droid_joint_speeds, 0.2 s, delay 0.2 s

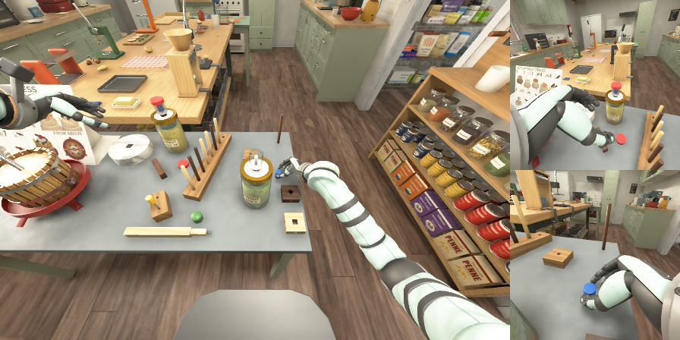R joints 30 25 -22 103 43 -69 83, 561 -93 35, 15 63 -76, 97 -23 0, 14, tips 13 21 104, 13 58 105, 5 37 63. L joints 9 98 18 123 92 -71 118, 490 352 316, 41 -49 -77, -77 -64 0, 51, tips 13 -7 104, 20 -71 106, 5 -71 106. Torso joints 222. Base. Head 0 42. Camera 153 1 541, 63 0 -77, 0 -100 0

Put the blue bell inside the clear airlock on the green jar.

[0.00, 0.00, 0.00, 0.00, 0.00, 0.00, 0.00, 0.90, 0.000, 0.008, 0.000, 0.000, -0.011, 0.000, 0.000, 0.000, 0.000, 0.00, 0.00, 0.00, 0.00, 0.00, 0.00, 0.00, 0.36, 0.000, 0.000, 0.000, 0.000, 0.000, 0.000, 0.000, 0.000, 0.000, 0.000, 0.000, 0.000, 0.00, 0.00, 0.00]
